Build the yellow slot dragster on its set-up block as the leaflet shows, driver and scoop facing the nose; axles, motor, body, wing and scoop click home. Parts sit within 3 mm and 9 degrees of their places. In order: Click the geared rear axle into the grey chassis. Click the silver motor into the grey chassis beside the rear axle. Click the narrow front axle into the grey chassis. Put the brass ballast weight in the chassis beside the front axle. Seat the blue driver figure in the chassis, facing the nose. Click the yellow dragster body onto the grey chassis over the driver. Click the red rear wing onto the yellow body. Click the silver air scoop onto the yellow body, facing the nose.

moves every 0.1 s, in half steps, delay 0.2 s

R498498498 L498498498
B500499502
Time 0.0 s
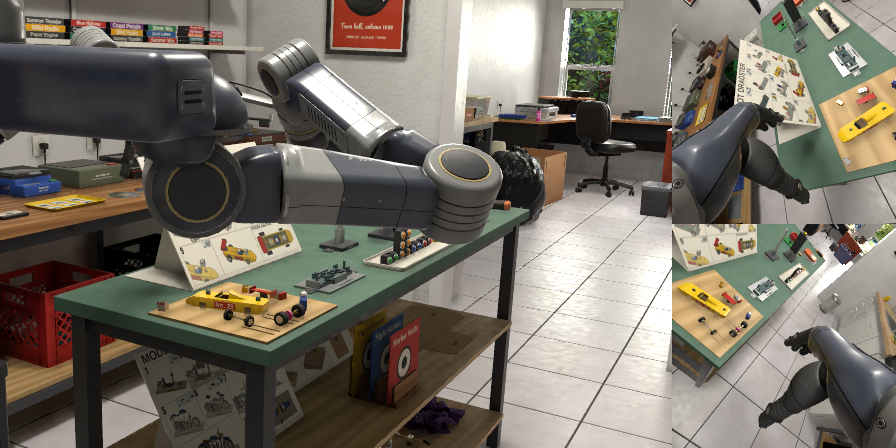C512 R491561550500600500533500594096t515488623i521606624m504606625r487607622l472604602e536541477 L413557612500600500467500406096t515512623i521394624m504394625r487393622l472396602e343551567

B501495506
R500500498 B501489511
B502484517
R506500496 B503479523
B504474529
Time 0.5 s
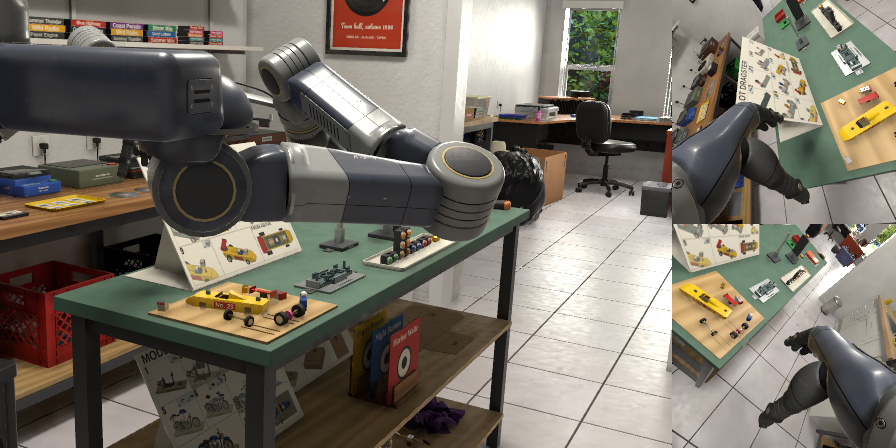C512 R491560551500600500531500595096t515488623i521606624m504606625r487607622l472604602e538541479 L412557612500600500469500405096t515512623i521394624m504394625r487393622l472396602e343551565

B504469534
L502500498 B505464539
B506460544
B506456548
B507452552
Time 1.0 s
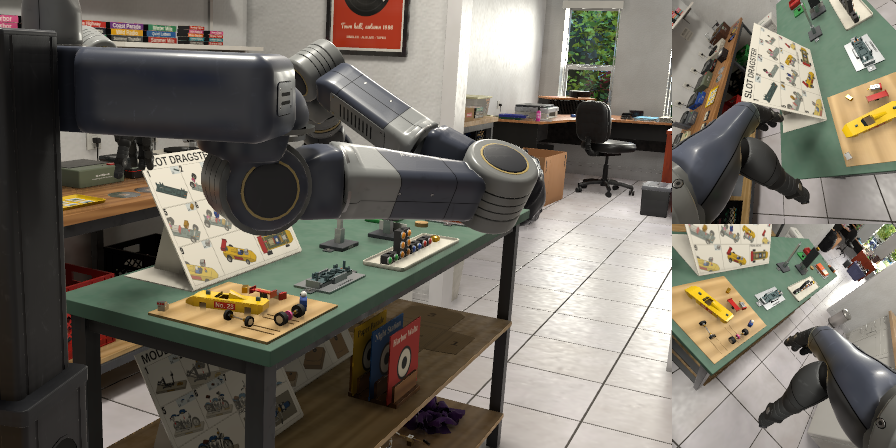C512 R496560558500600500518500598096t515488623i521606624m504606625r487607622l472604602e550541491 L409558608500600500482500402096t515512623i521394624m504394625r487393622l472396602e347551554

B508448557
B509445561
B510443564
B511440566
B511437569
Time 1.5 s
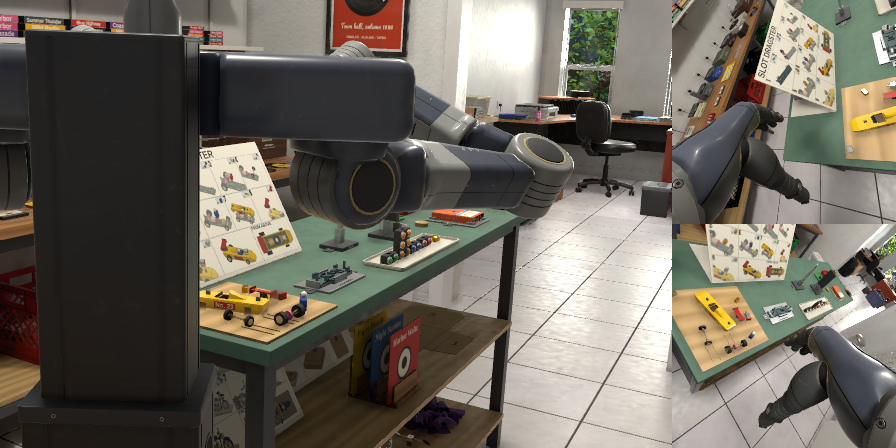C512 R501560572500600500496500600096t515488623i521606624m504606625r487607622l472604602e568541517 L406557601500600500504500400096t515512623i521394624m504394625r487393622l472396602e356551536

B511435572
B511434573
B512433574
B512432575
B512431576
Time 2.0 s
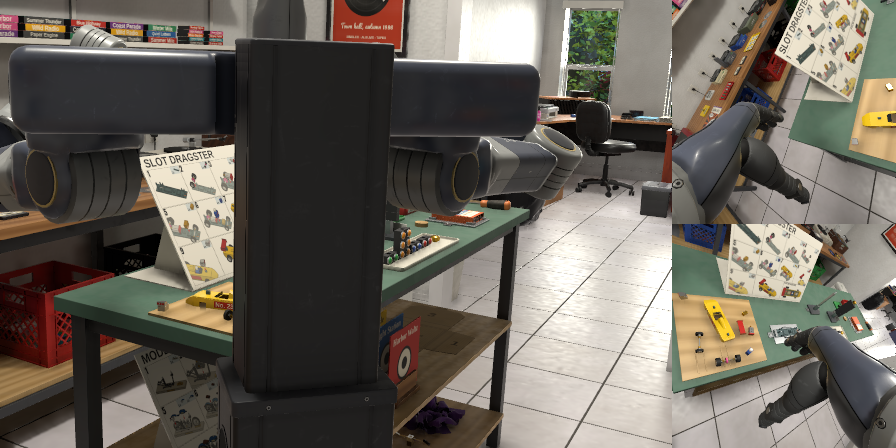C512 R503560590500600500469500595096t515488623i521606624m504606625r487607622l472604602e582541556 L403557593500600500531500405096t515512623i521394624m504394625r487393622l472396602e373551516

B512431576
B513432576
B512433575
B512434573
B511436571
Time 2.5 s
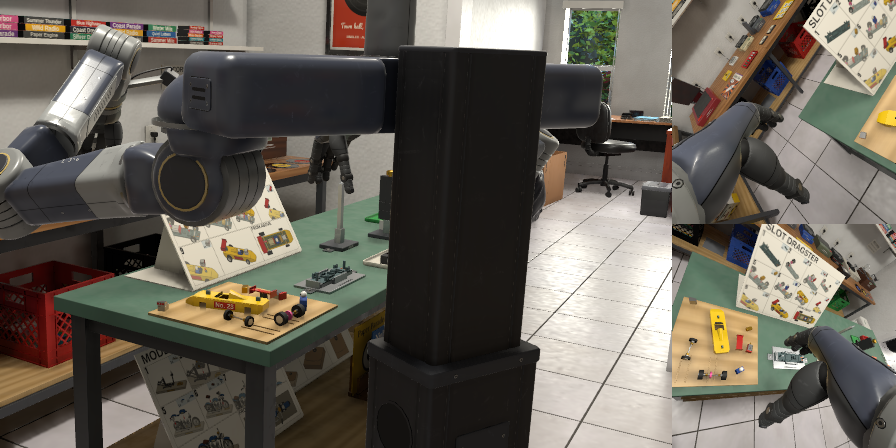C512 R499560610500600500442500582096t515488623i521606624m504606625r487607622l472604602e585541600 L403557583500600500558500418096t515512623i521394624m504394625r487393622l472396602e397551501

B511438569
B510440566
B510442563
B509445560
B508449557
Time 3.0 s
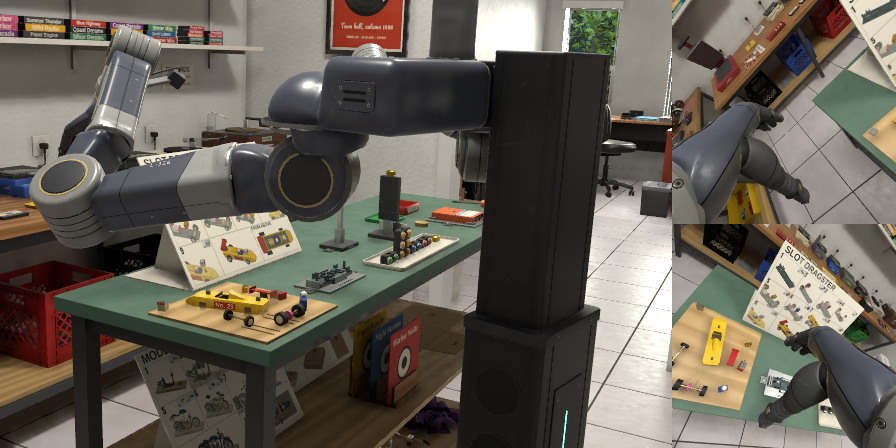C512 R491561626500600500423500563096t515488623i521606624m504606625r487607622l472604602e576541640 L406557574500600500577500437096t515512623i521394624m504394625r487393622l472396602e422551493

B507453553
B507456548
B506460543
B505465539
B504470534
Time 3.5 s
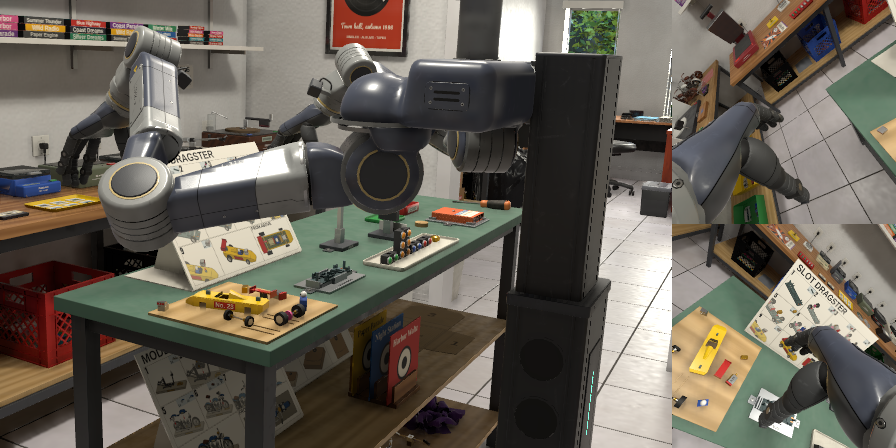C512 R482561636500600500411500546096t515488623i521606624m504606625r487607622l472604602e562541668 L409557568500600500589500454096t515512623i521394624m504394625r487393622l472396602e442551492

B503475528
B503479522
B502484517
B501490512
B500495506
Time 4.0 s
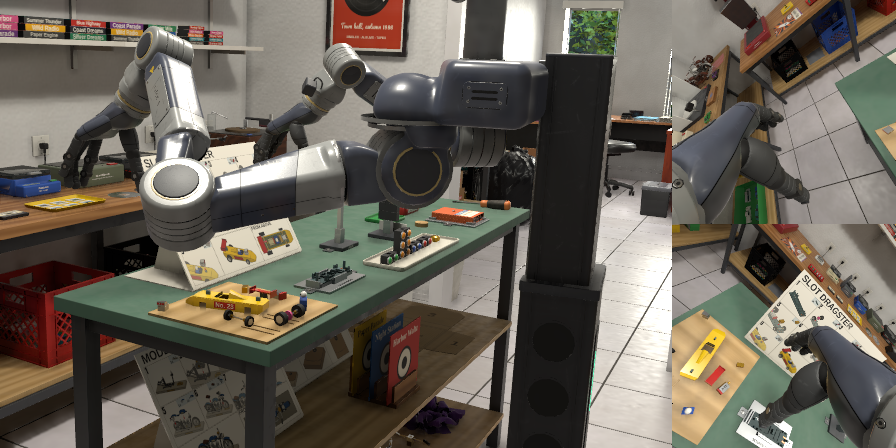C512 R476560641500600500407500536096t515488623i521606624m504606625r487607622l472604602e551541683 L412557565500600500593500464096t515512623i521394624m504394625r487393622l472396602e454551494

hold
hold
hold
hold
hold
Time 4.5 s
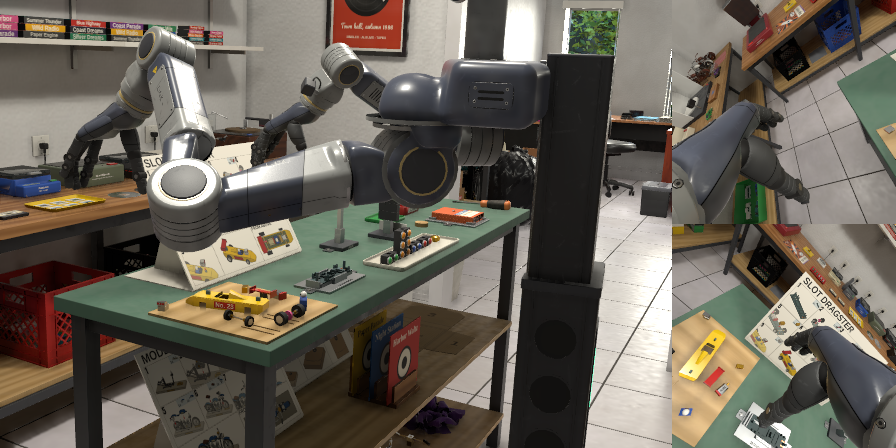C512 R475560641500600500406500534096t515488623i521606624m504606625r487607622l472604602e549541686 L412557565500600500594500466096t515512623i521394624m504394625r487393622l472396602e456551494

hold
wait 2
Rm500498500
Ri498500500m500481499r500489501l500498501
Ri496500500m500456485r500458494l502476507
Ri495500500m502444462r502436467l506446496
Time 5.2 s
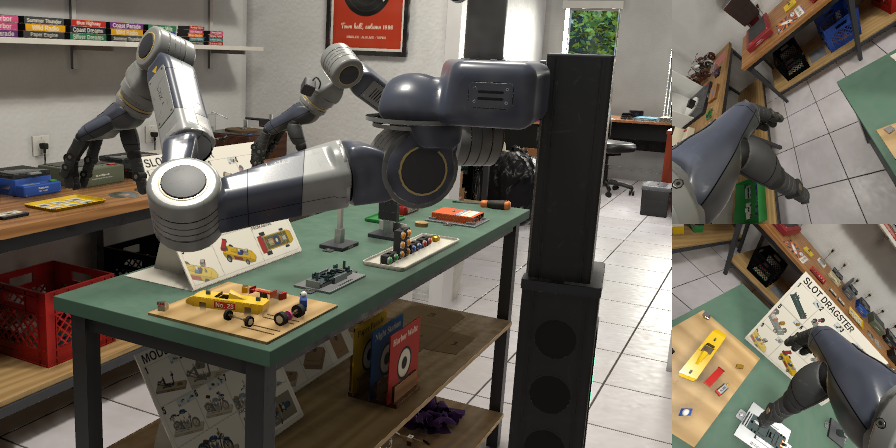C512 R475561641500600500406500534096t515488623i521606624m504606625r487607622l472604602e549541686 L412558565500600500594500466096t515512623i521394624m504394625r487393622l472396602e456551494

Rm502458456r503449447l507439468
Ri498500500m502482468r502476456l504462454
Rl502488463
Rm500499494l500500483
Rt500501500i500499500m500500496r500501495l501500494
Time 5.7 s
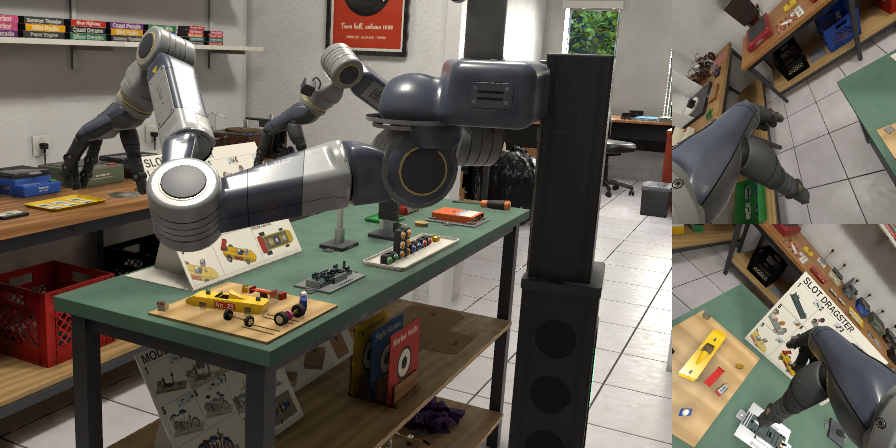C512 R475561641500600500406500534071t515488623i516604624m506544582r490540574l478538577e549541686 L412558565500600500594500466096t515512623i521394624m504394625r487393622l472396602e456551494

R505516484500486500500t500509501i500491501
R511542459500462502500t500509502i500492502m500500498
R513558445500448502500t500522503i500479503m500500497r500500497l500501498
R513562441500446502500t500505501i500494501m500500499r500500499l500501500e515560493
R513564441500446502500t500517501i500482501m500500498r500500498l500500499e517556490
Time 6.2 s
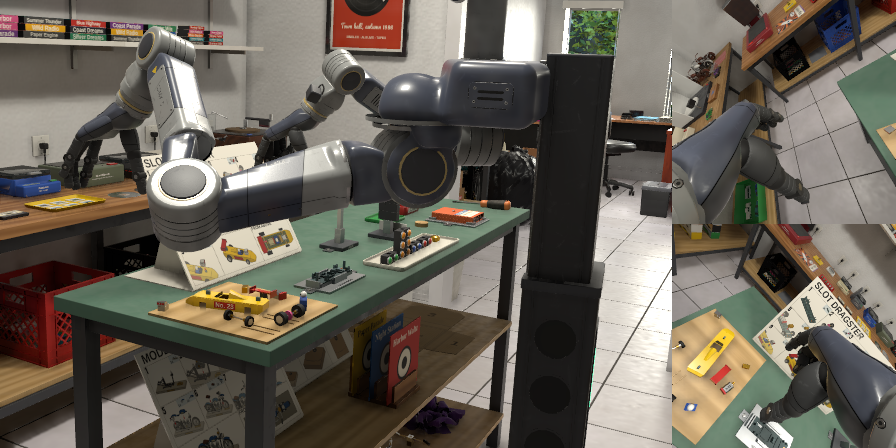C512 R476565637500600500402500521061t515495624i516598625m506544575r490540566l479539559e550546686 L412558565500600500594500466096t515512623i521394624m504394625r487393622l472396602e456551494

R513562443500446502500t500494498i500508498m500500501r500500501l500499501e515554489
R513562443498446502500t500507500i500494500m500500499r500500499l501500500
R513562443498446502500t500490498i500511498m500500502r500500501l500500501
R513562443498446502500
R513562443498446500500t500492499l500500501
